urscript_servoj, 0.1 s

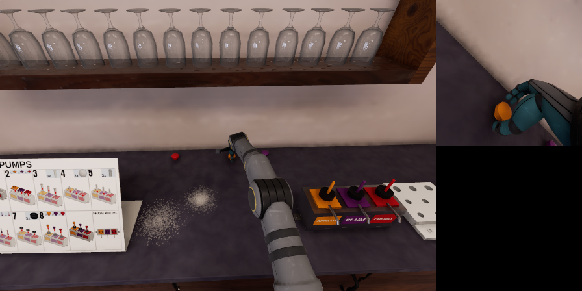R joints -5 67 3 42 -16 29 19, 740 64 27, 10 0 -99, 99 -5 10, 48, tips 13 9 104, 18 69 105, 3 70 105. Torso joints 578. Base. Camera 26 156 662, 78 -3 -63, -4 -100 0
servoj([-0.0840, 1.1658, 0.0464, 0.7327, -0.2750, 0.5129, 0.3255])
rq_move(104)
set_thumb([0.013, 0.009, 0.104])
set_index([0.018, 0.069, 0.105])
set_middle([0.003, 0.070, 0.105])
set_torso([0.578])
set_base([0.000, 0.000, 0.0000])

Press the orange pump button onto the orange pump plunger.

servoj([-0.0848, 1.1766, 0.0453, 0.7260, -0.2751, 0.5078, 0.3269])
rq_move(102)
